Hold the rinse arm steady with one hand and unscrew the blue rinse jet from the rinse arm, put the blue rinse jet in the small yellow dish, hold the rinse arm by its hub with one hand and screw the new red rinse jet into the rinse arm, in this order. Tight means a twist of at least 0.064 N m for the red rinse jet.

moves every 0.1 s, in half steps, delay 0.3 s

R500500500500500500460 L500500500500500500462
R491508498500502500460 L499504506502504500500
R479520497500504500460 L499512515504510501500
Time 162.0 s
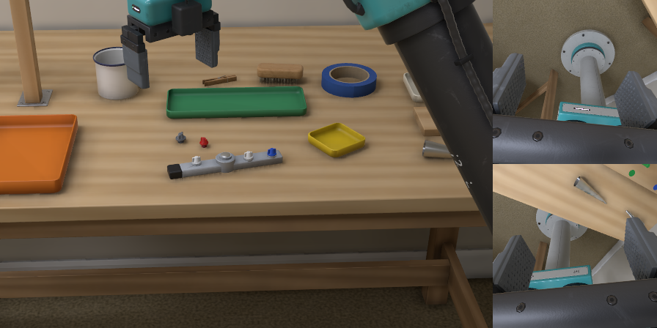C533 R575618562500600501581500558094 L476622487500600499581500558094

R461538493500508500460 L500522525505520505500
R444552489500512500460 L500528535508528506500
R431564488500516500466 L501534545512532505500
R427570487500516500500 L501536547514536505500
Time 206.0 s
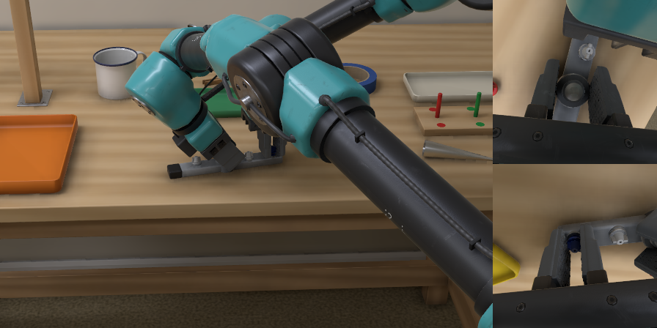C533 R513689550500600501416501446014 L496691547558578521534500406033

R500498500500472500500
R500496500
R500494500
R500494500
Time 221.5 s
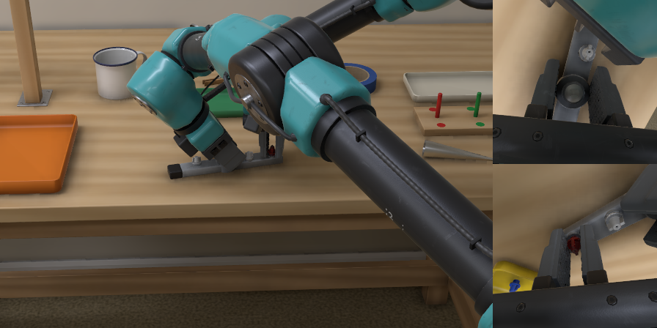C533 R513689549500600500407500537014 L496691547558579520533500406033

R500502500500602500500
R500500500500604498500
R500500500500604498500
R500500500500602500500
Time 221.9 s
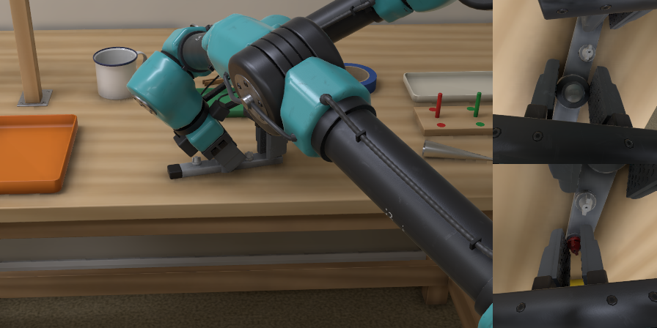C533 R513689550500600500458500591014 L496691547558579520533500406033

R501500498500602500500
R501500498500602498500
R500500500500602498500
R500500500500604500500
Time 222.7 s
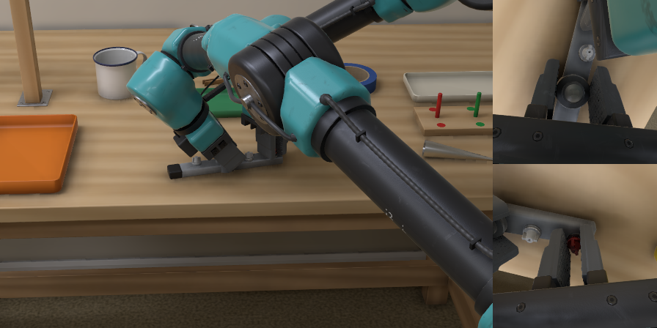C533 R513689550500600500590500544014 L496691547558579520533500406033

R500502498501602498500 L500500502
R500502498500580500500
R500500498500538500500
R500500498500510500510
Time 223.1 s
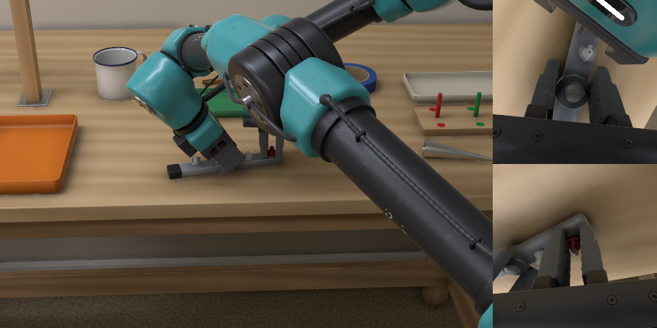C533 R513689550500600500593500462014 L496691547558579520533500406033

R500500498500500500508
hold
hold
hold
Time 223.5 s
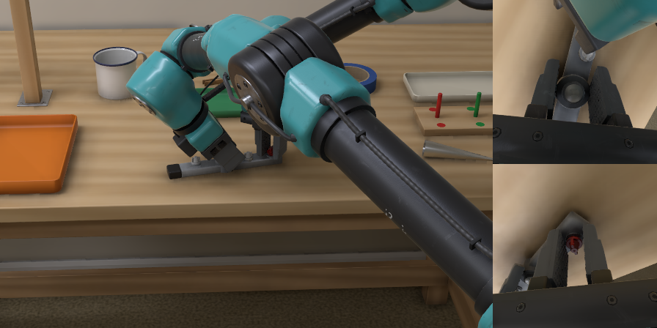C533 R513689549500600500588500453022 L496691547558579521534500406033

hold
R500500500500456500500
R500500500498412500500
R500500500498394500500
R500500502500394500500
R500500502500394500500
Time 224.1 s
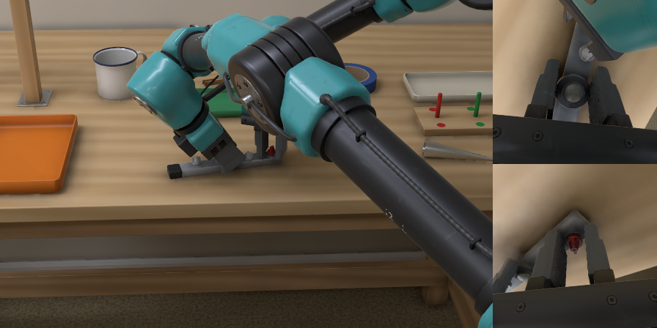C533 R513689549500600500599500484022 L496691547558579521534500406033

R500500500500394500500
R500500500499394502500
R500500500499396502500
R500500500500396500500
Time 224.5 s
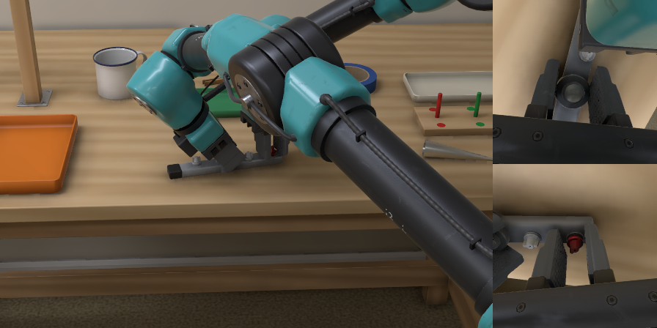C533 R513689550500600500580500560022 L496691547558579521534500406033

R500500500500394500500
R500500500500394500500
R500500500500394500500
R500500500498394500500
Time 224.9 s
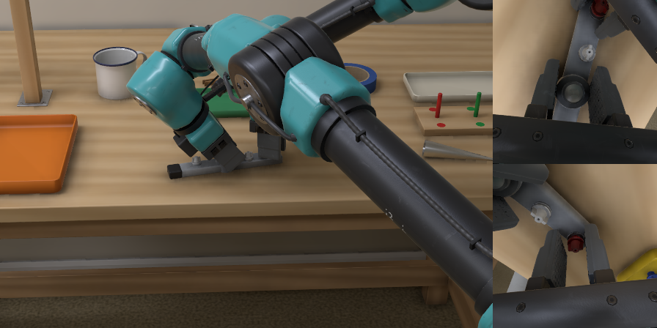C533 R513689549500600500514500599022 L496691547558579521534500406033

R500500500498394500500
R500500500500394502500
R500500500500394502500
R500500500500394500500
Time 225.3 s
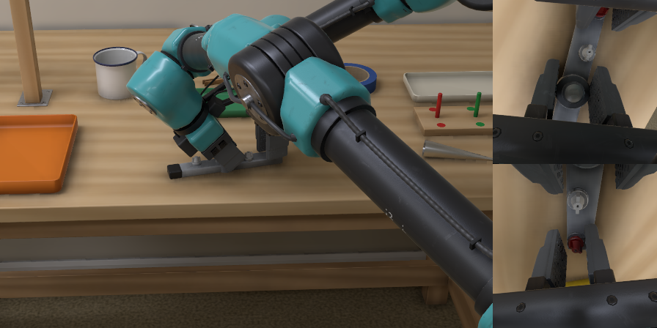C533 R513689549500600500432500573022 L496691547558579521534500406033

R500500500500394500500
R500500500498394500500
R500500500498396500500
R500500500500402502478
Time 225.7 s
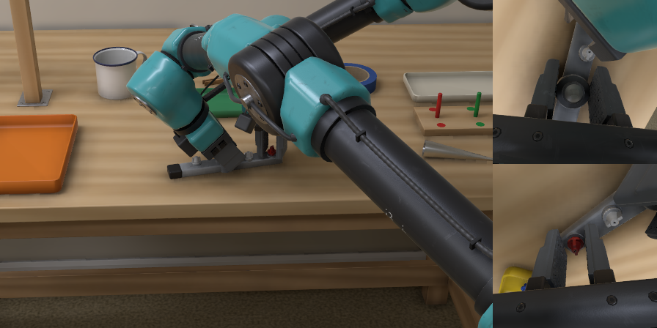C533 R513689549500600500401500512022 L496691547558579521534500406033

R500500500500440502500
R500500500500488500500
R500500500500544500500
R500500500500586500500
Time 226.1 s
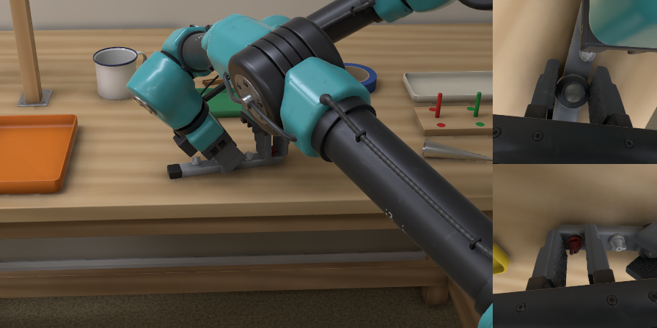C533 R513689550500600500414500450015 L496691547558579521534500406033

R500500500500604498500
R500500500500606498500
R500502500500606498500
R500502500501606498500
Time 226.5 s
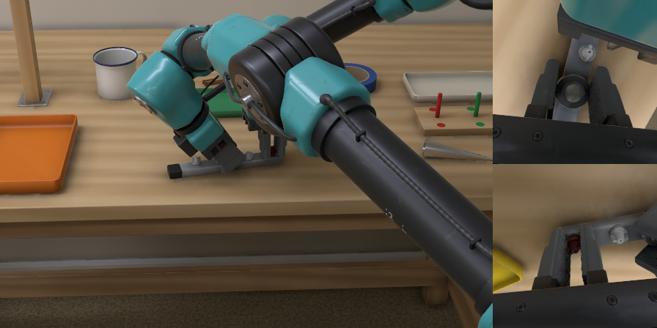C533 R513689549500600500400500509014 L496691547558579520534500406033

R500500500501606498500
R500500500500606498500
R500500500500606500500
R500502500500606500500
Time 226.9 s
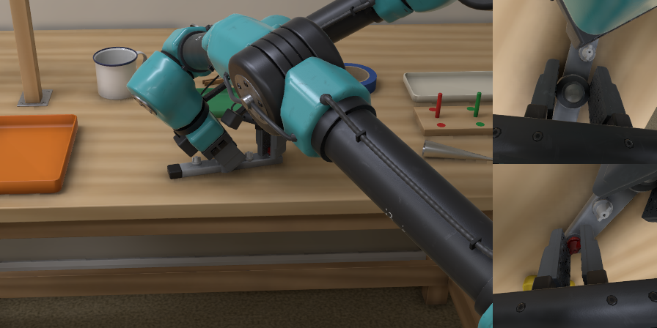C533 R513689550500600500429500570014 L496691547558579520533500406033

R502500500500606498500
R502500500500606498500
R500500500500606498500
R500500500500608500500
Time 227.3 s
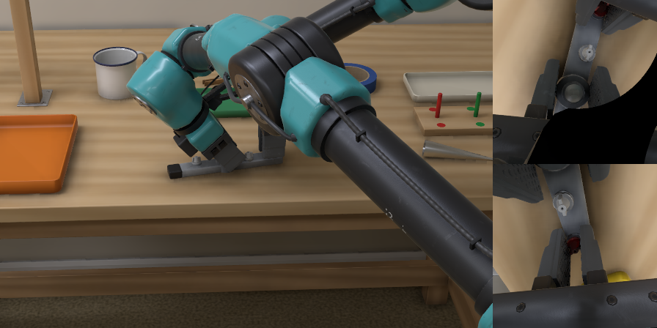C533 R513689550500600500500500600014 L496691547558579520533500406033

R500500500500606500500
R502500500500606498500
R500500500500606498500
R500502498501606498500
